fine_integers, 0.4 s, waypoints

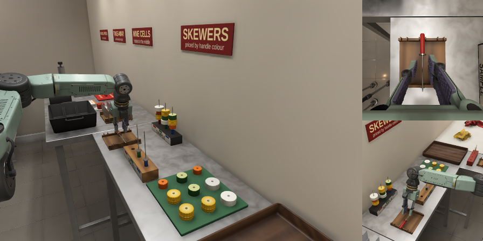R 669 449 70, 3 41 -91, 100 -7 0, 26. Camera 359 -573 489, 50 79 -35, 84 -54 0
66864,44885,7049,-20589,-19282,-4380,2598

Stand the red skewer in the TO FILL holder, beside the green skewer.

66926,44995,6557,-20600,-19284,-4402,2600
